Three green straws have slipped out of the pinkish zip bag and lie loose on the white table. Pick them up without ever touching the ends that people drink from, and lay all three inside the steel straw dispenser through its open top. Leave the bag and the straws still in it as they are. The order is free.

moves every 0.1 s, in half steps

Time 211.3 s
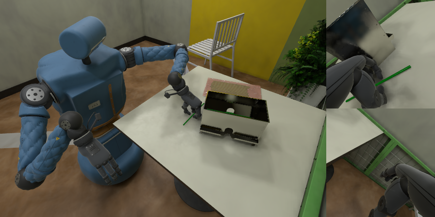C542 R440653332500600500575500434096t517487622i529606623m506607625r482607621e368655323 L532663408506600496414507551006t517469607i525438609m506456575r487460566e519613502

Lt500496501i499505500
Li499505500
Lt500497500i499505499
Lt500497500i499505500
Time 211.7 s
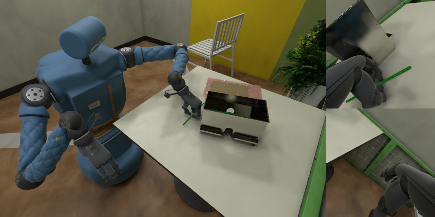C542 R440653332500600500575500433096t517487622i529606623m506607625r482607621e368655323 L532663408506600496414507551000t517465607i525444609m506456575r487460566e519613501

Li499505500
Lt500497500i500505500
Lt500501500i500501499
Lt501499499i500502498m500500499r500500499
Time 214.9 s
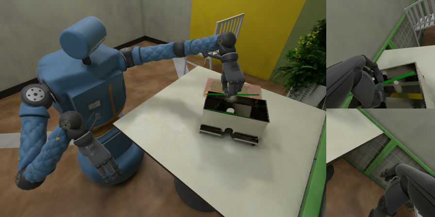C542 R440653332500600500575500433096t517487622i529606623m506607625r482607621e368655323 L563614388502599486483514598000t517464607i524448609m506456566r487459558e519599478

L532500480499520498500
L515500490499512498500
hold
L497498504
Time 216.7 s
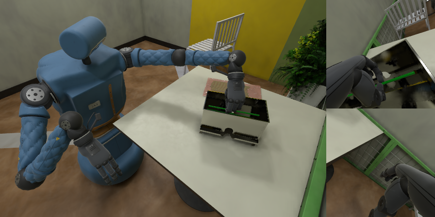C542 R440653332500600500575500433096t517487622i529606623m506607625r482607621e368655323 L566635386499600497504503600000t517464607i524448609m506456566r487459558e517606462

L495564503508500498500
L495548503e503520501
L496526502
hold
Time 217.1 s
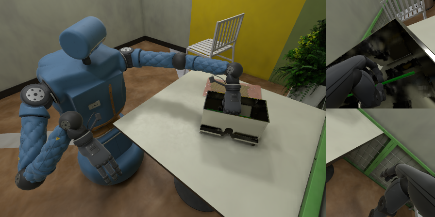C542 R440653332500600500575500434096t517487622i529606623m506607625r482607621e368655323 L566646386500600501504499600000t517464607i524448609m506456566r487459558e517610463

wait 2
Lt501497499i500503498m500499499
L496494502t500499500i500501500m500500499
L496492502t500501500i500499500m500501500
Lt500502500i500498500m500501501
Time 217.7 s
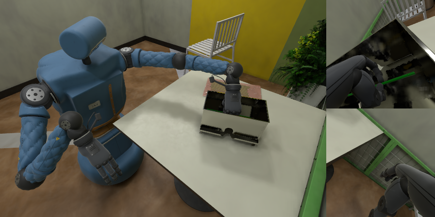C542 R440653332500600500575500433096t517487622i529606623m506607625r482607621e368655323 L566646385500600500504500600000t517464607i524448609m506456565r487459558e517610463

L495492504t500503500i500498500
L495486504t500504500i500494500m500500502r500500502
L497464504t500505500i501491500m500500505r500501505
L496440502496500500500t501503501m500500506r500501505
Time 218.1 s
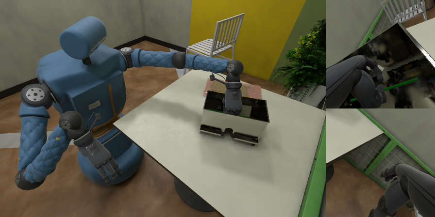C542 R440653332500600500575500433096t517487622i529606623m506607625r482607621e368655323 L566642386500600500504500600002t517468607i525442609m506457568r487459561e517608462

L495414503489500501500t500501501m500499506r500501505
L495398507483500502500
L491392509482500500500r500500502
L486394513487500500500m500500501r500500501
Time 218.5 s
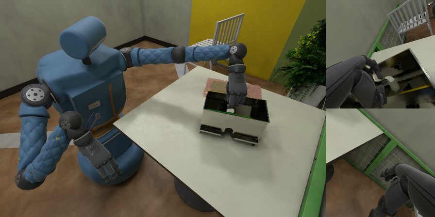C542 R440653332500600500575500434096t517487622i529606623m506607625r482607621e368655323 L566622386500599489504511599006t517469608i525438609m506456574r487460566e516600464

L468400522m500500501r500500501
L450410531500500500500e501466539
L441426539504500500500
L436440542509500500500
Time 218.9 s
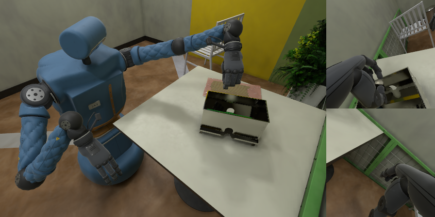C542 R440653332500600500575500434096t517487622i529606623m506607625r482607621e368655323 L557602392500599488504512599006t517469608i525438609m506456575r487460566e517593473

L442454537509500500500
L454464529507500501500
L475478517
hold
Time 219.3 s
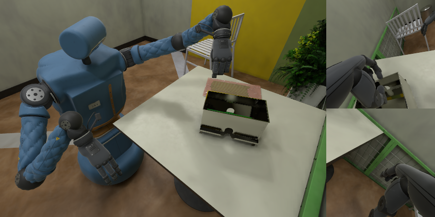C542 R440653332500600500575500433096t517487622i529606623m506607625r482607621e368655323 L548595398500600493504507600006t517469608i525438609m506456575r487460566e517590479

L496498502
hold
hold
hold
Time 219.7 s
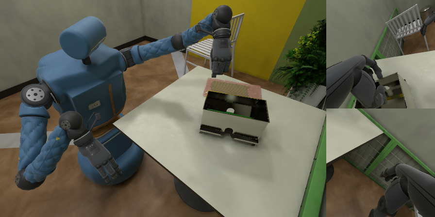C542 R440653332500600500575500434096t517487622i529606623m506607625r482607621e368655323 L547594399500600493504507600006t517469608i525438609m506456575r487460566e517590479

hold
hold
hold
hold
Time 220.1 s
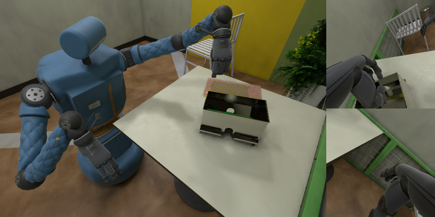C542 R440653332500600500575500434096t517487622i529606623m506607625r482607621e368655323 L547595399500600493504507600006t517469608i525438609m506456575r487460566e517590479

hold
hold
hold
hold
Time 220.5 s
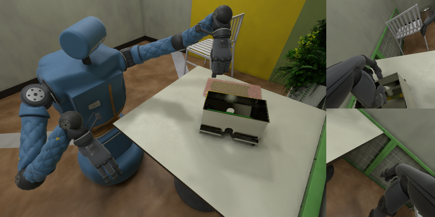C542 R440653332500600500575500434096t517487622i529606623m506607625r482607621e368655323 L547595399500600493504507600006t517469608i525438609m506456575r487460566e517590479

done
